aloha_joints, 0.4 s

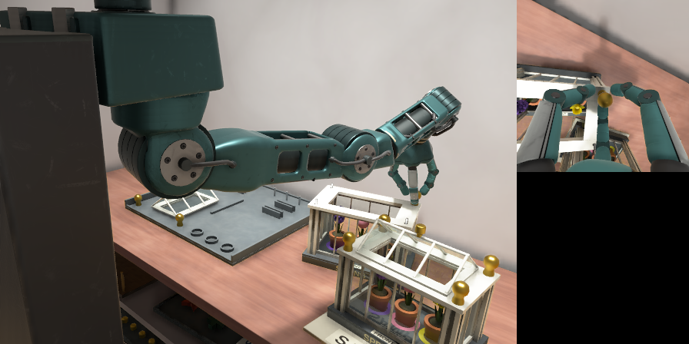R joints 18 75 36 39 -100 86, 718 -140 185, 26 -11 -96, -17 -98 7, 30, tips 0 -22 152, 19 11 153, -22 12 153. Torso joints 588. Base. Camera -274 -434 573, 74 58 -34, 62 -78 2
[0.315, 1.315, 0.622, 0.674, -1.737, 1.505, 0.20, 0.000, -0.022, 0.152, 0.019, 0.011, 0.153, -0.022, 0.012, 0.153, 0.588, 0.000, 0.000, 0.000]

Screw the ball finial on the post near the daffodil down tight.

[0.309, 1.297, 0.666, 0.659, -1.717, 1.573, 0.13, 0.000, -0.016, 0.152, 0.012, 0.007, 0.152, -0.020, 0.012, 0.152, 0.588, 0.000, 0.000, 0.000]
